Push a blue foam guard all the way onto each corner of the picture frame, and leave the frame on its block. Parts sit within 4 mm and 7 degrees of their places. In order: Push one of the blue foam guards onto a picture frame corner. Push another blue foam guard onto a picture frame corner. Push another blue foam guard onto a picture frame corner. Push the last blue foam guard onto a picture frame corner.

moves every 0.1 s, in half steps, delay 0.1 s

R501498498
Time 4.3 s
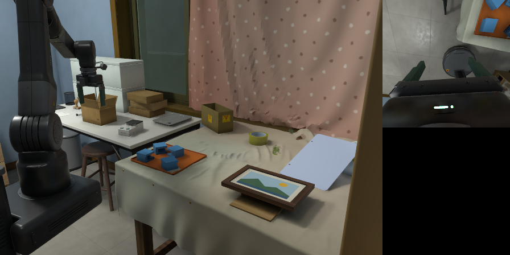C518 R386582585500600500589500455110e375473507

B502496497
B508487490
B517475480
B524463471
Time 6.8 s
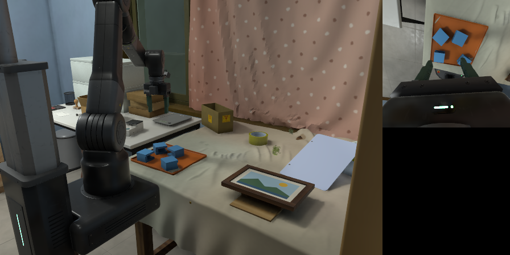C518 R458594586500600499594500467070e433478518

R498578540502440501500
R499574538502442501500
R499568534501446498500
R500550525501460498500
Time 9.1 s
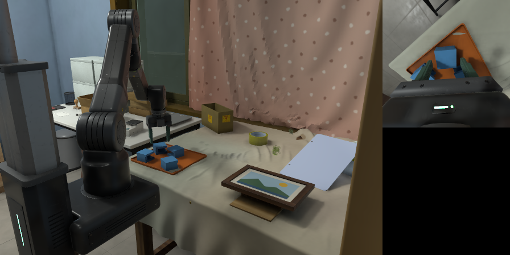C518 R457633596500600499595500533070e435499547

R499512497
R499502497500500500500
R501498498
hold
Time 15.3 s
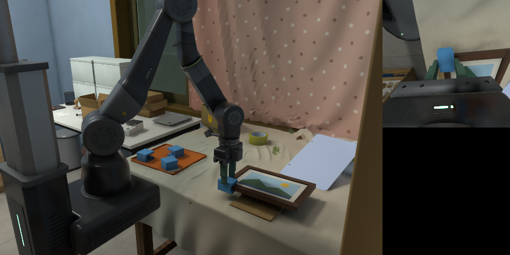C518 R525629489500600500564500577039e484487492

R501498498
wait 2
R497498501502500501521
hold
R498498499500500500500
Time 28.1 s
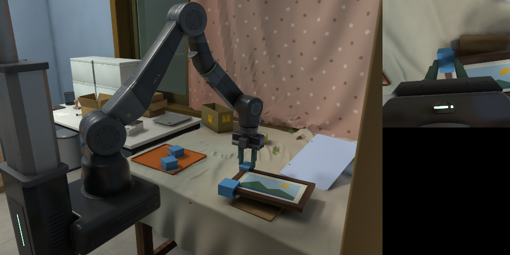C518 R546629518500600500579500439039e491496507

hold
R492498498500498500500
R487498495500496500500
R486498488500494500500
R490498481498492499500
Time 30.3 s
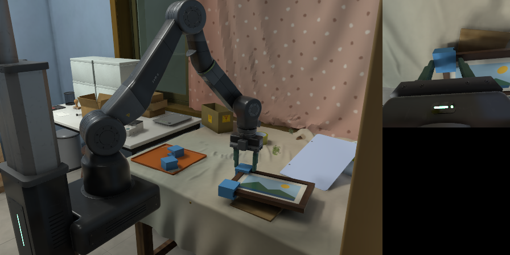C518 R544629513500600500585500447060e491495504

hold
R498496499501500498510
R498486499
R495472502500502500500
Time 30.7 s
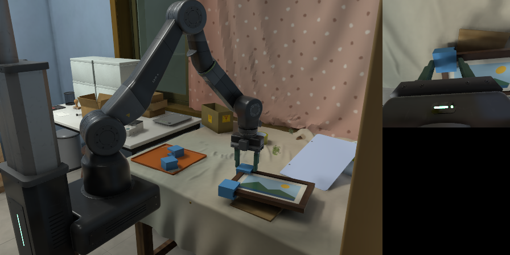C518 R544628513500600500585500447060e491495504

R480456519500518500500
R458448541500536500500
R433460565500552500500
R417480582500562500500
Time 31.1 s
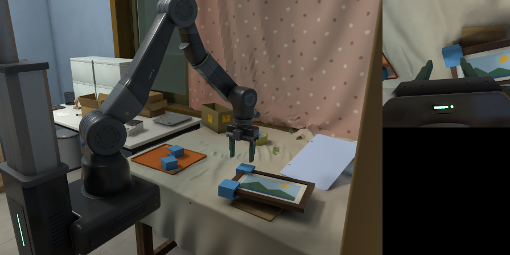C518 R537619521500600500570500429070e481488505

R410492589500566500500
R409496591500566500500
R408498590502566501500
R408500590502568501500
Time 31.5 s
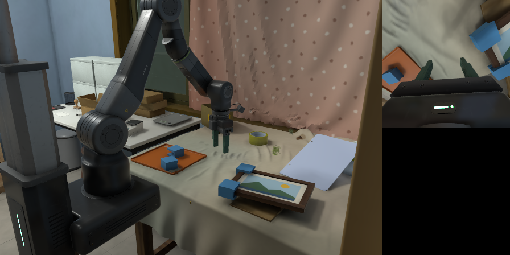C518 R521618538501600500534499406070e471486512

R409500591502568501500
R409498591502568501500
R409498591502568501500
R409500591502568501500
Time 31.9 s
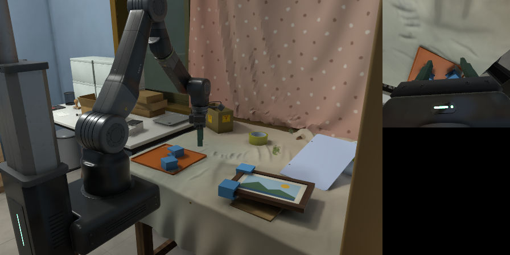C518 R501618557500600500485500401070e460485520

R409504591502566501500
R411510588502566501500
R423522578502560501500
R437534563502552501500
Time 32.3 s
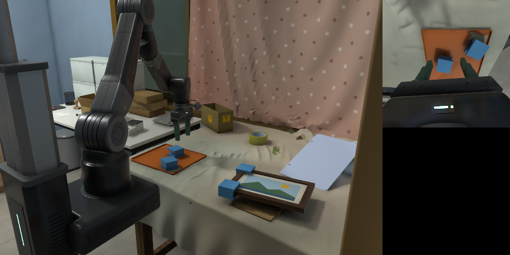C518 R483619577501600500440500420070e449488530

R462538538502538501500
R483530518502524501500
R495516504502512501500
hold
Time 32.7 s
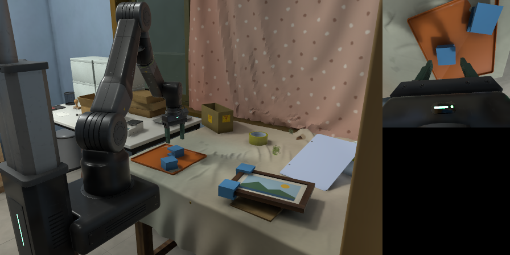C518 R476627584500600500422500437070e446493538

hold
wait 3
R502500497
hold
hold
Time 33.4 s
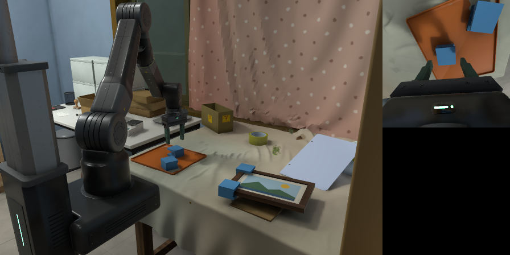C518 R476627584500600500422500438070e446493539

hold
R501506498
R502518497
R502534497
R499544497
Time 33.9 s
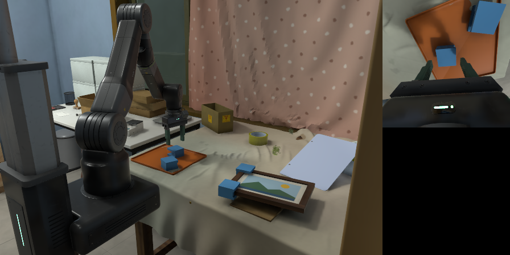C518 R476629584500600500422500437070e446494540

R499536497
R499524497500500500466
hold
hold
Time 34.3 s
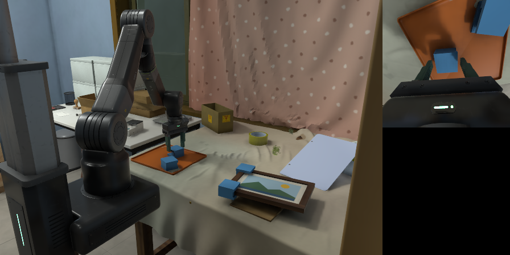C518 R476637584500600500422500437070e448499544

hold
R499500497
hold
R501500498
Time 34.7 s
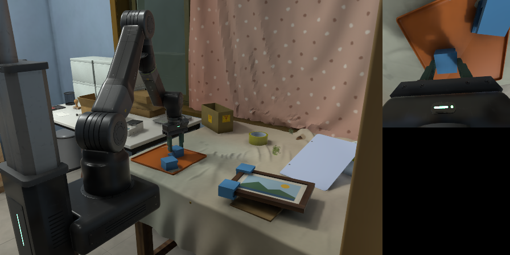C518 R476637584500600500422500438050e448499545

R501488498
R501472498
R502444497500498500500
R510422490
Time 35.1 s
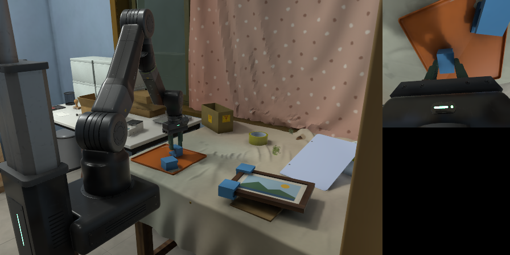C518 R477634584500600500422500438039e448498543

R537418468500496500500
R566428445500494500500
R586452429500492500500
R597476422500492500500
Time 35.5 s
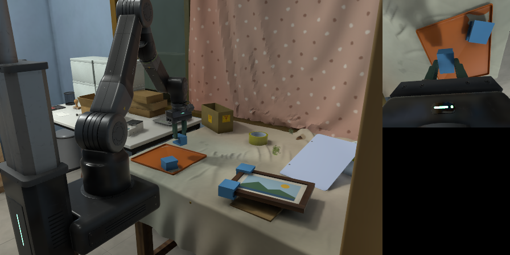C518 R484619578500600500424500435039e449488531

R600494417500492500500
R600498417498494499500
R600500417498494499500
R602500418498492499500
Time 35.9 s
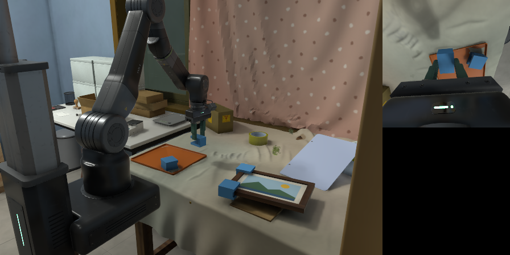C518 R505616561499600500428500431039e460486522

R602500418499492497500
R599498418501492498500
R599498418500492500500
R602500418498494499500
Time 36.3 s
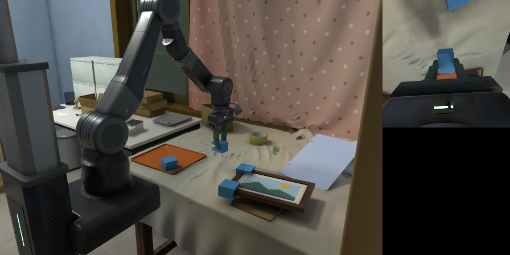C518 R526616543500600501432500427039e472487514

R602500418498494499500
R599498418499492497500
R599500418499492497500
R599500418498494499500
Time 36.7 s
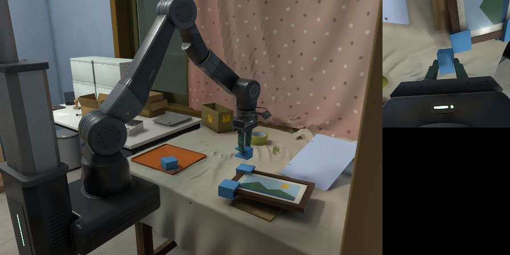C518 R548616525500600500436500423039e485492506

R599500418500494500500
R598498420500492500500
R598498420499492497500
R598498420499492497500
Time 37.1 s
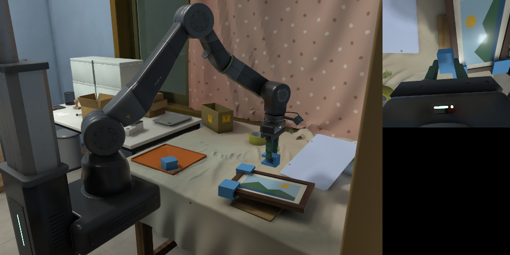C518 R569616508499600500440500420039e498499498

R599498418498494499500
R599500418498494499500
R596508419501492498500
R591518425501492498500
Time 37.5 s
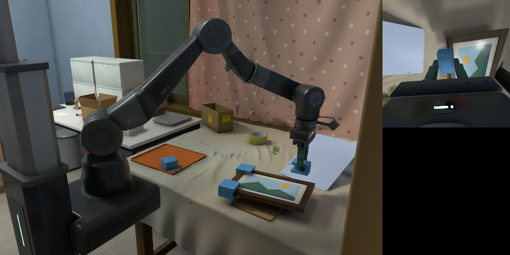C518 R591616490499600500444499417039e511510490

R566540445
R536558470
R513552489
R502534497
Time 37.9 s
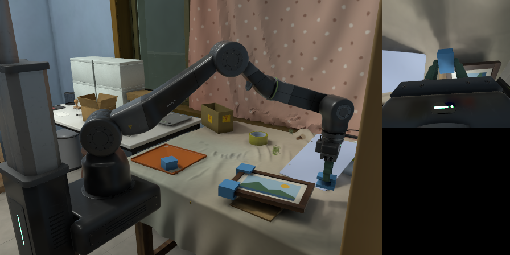C518 R605624478499600500447500415039e522526484

R497514501
hold
R497498501
hold
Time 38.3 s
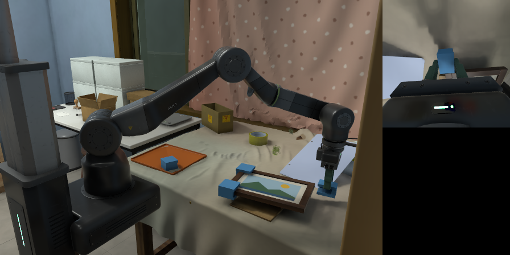C518 R606629478500600500447500415039e523528484

hold
hold
R497498501
R495496502
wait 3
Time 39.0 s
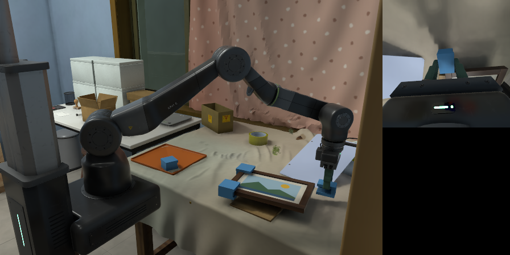C518 R605629478500600500447500415039e523528484

R496500502
R495502504501498498500
R494500506
R494498503
R490498506
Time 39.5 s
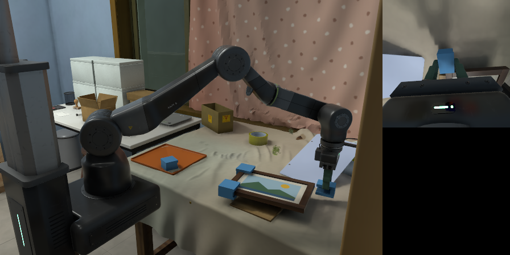C518 R605629479501600501448501415039e523527484

R484500507
R487496506
R489496503
R492498502
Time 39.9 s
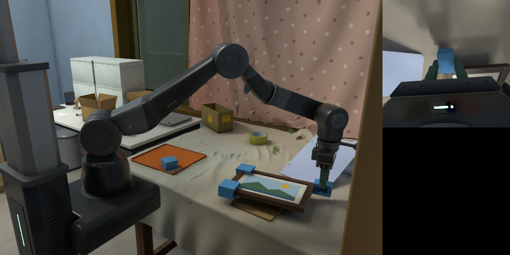C518 R603629480501600500448501415039e521526485

R492500502
R494498503502500501500
R492496502
R493496501
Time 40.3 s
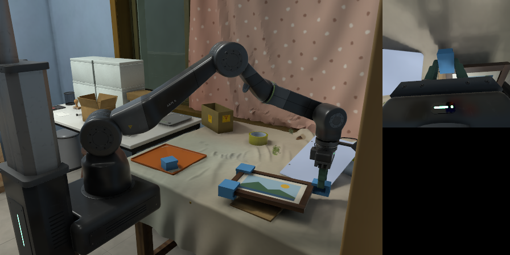C518 R602629481500600501448501415039e521525485

R492498502
R494498503
R494496503
R494498503
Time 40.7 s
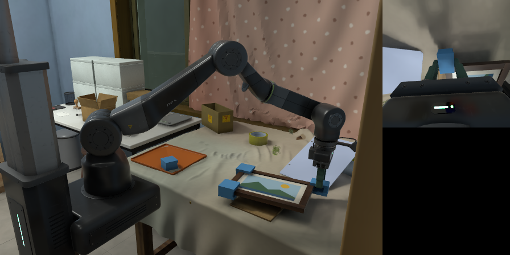C518 R601629481500600501448501415039e521524485

R495498502
hold
hold
R495498502
R488498505
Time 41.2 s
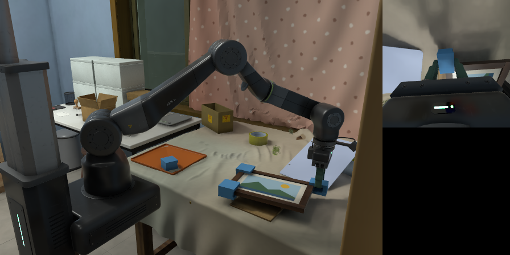C518 R600629482500600501448501415039e520523486

R482498508
R478498510
R473498510
R473498508
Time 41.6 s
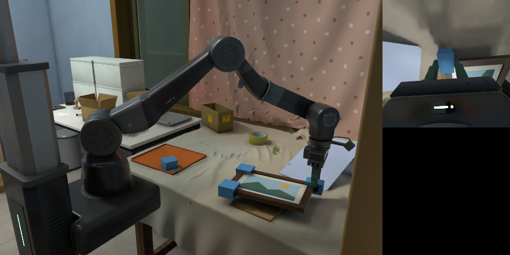C518 R597629483500600501448501415039e519521486

R478498506
R485498506
hold
hold
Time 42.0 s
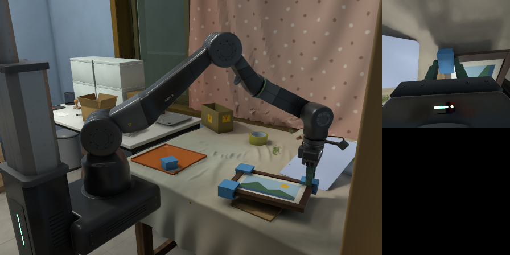C518 R593629485500600501448501415039e517518487

R496498500
hold
R496498500500500500521
hold
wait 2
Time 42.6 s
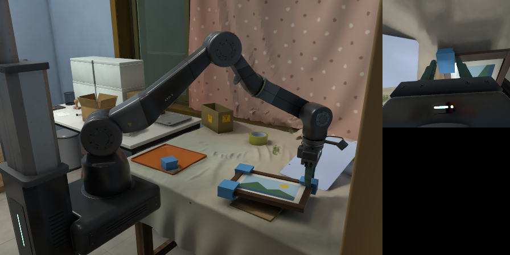C518 R593629485500600501448501415060e516518487

hold
R498498496500498500500
R497498494
R496498491500498500500
R495498493
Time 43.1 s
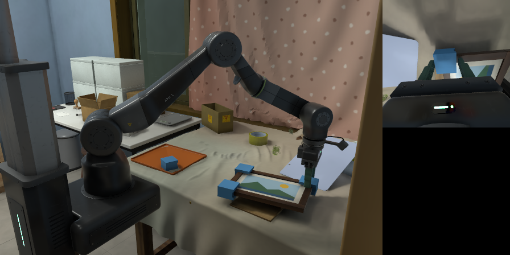C518 R593630484500600501449501414060e516518487

hold
R497496498500500500510
R498484499
R495470502
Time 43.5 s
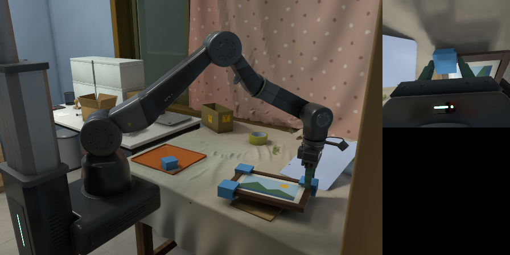C518 R592629483500600501449501414060e516517486

R475456511498504499500
R454448524498506499500
R423456542500510500500
R398474555500514500500
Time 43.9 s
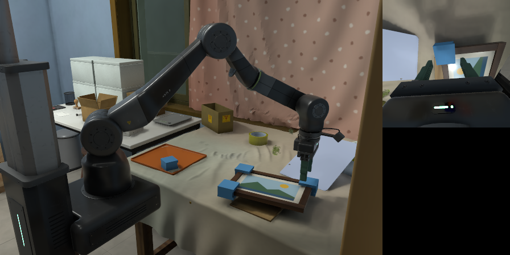C518 R588621486500600500447501415070e511510488

R384490563499514502500
R381496564499514502500
R384498563500514500500
R384498563500514500500
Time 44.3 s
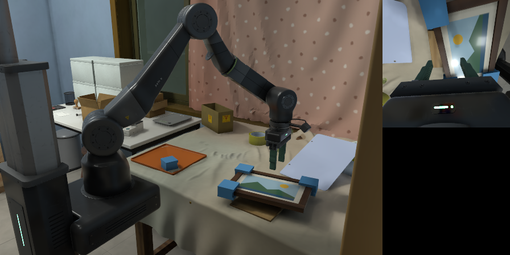C518 R565618499500600500439500421070e497497494

R384498563502514501500
R384498563502514501500
R382498562500514500500
R382498562499514502500
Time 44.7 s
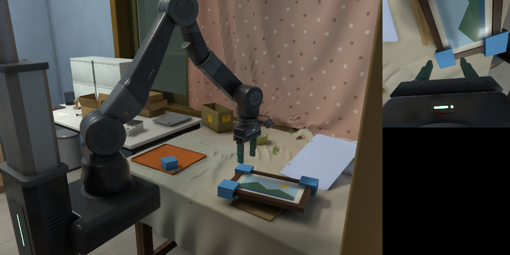C518 R541618512500600500431500428070e483488501

R384498563501514503500
R384498563502514501500
R384498563502514501500
R384498563502514501500
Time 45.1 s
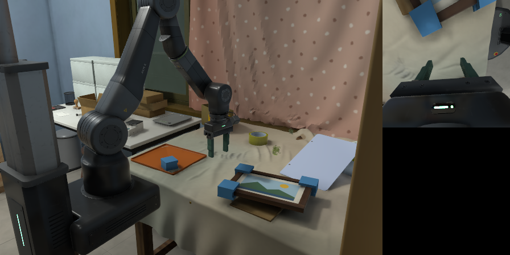C518 R517618526500600500424500435070e469483507

R384500563500514500500
R384500563500514500500
R386504564502514501500
R389510561502514501500
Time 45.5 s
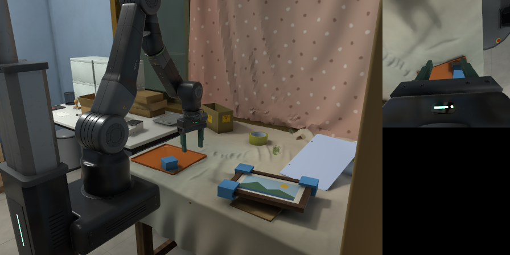C518 R492618540501600499417500444070e454480513

R403522553501512503500
R425532543501510503500
R456536525502508501500
R480530511502504501500
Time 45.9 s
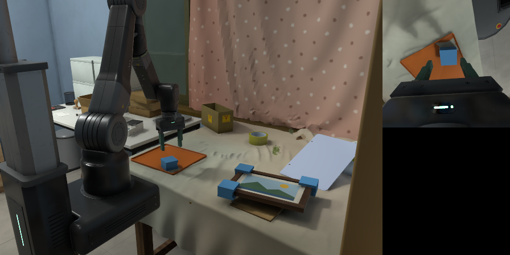C518 R472623551500600499412500452070e444481521

R496516502
R500504500
hold
hold
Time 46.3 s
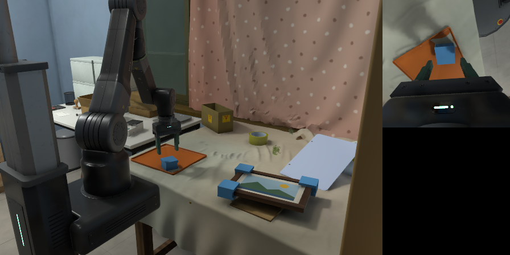C518 R469627553500600500412500453070e444484525

hold
hold
R503500499
R504502498
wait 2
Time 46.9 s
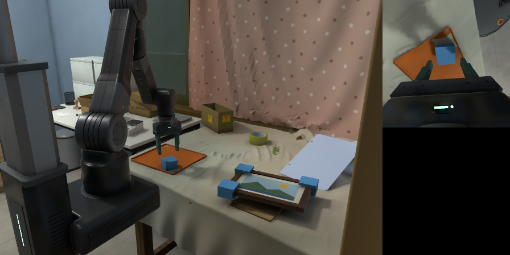C518 R470627553500600500412500453070e444484526

R498498499
R498500499
R502508497
R503518495
R503532495
R503540495
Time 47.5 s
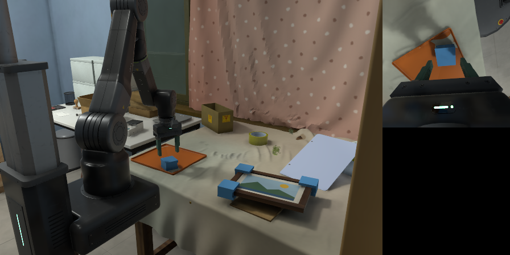C518 R470629553500600500412500453070e445485527

R502536497
R501524498500498500466
R500512500
hold
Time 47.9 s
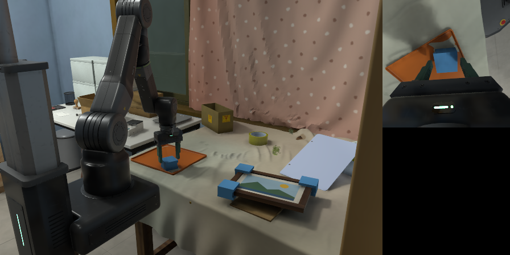C518 R470636552500600500412500453070e447490534

R499498497
hold
hold
R501496498
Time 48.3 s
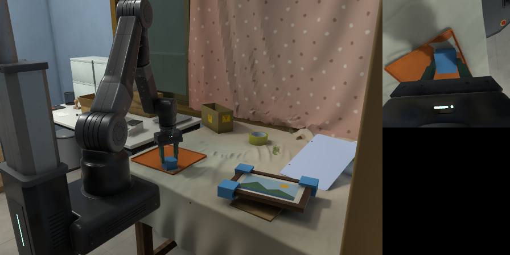C518 R470637552500600500412500453049e447490534

R500488500
R501472498
R503444495
R510420487500496500500
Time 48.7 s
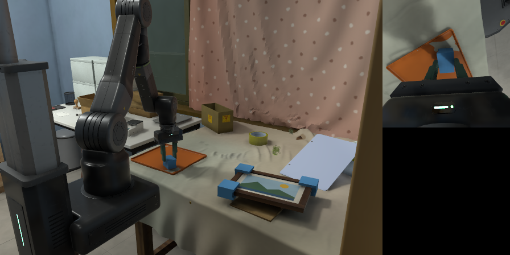C518 R471634552500600500412500453039e447488532

R535418462500492500500
R565430438500490500500
R585456419500488500500
R594480411500486500500
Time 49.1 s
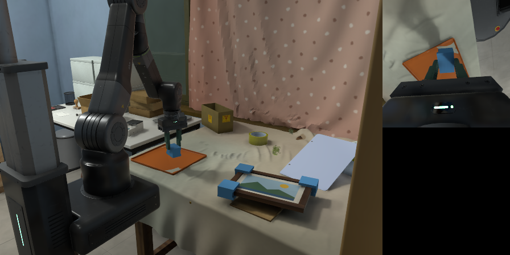C518 R480617543500600500415500447039e448477510

R596496407498486499500
R598500408498488499500
R598500408498488499500
R598500408498486499500
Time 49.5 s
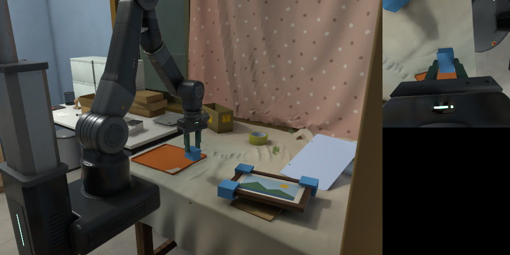C518 R498616526499600500420500440039e456477504

R596502407498486499500
R596502407499488497500
R599500407499488497500
R597500406498486499500
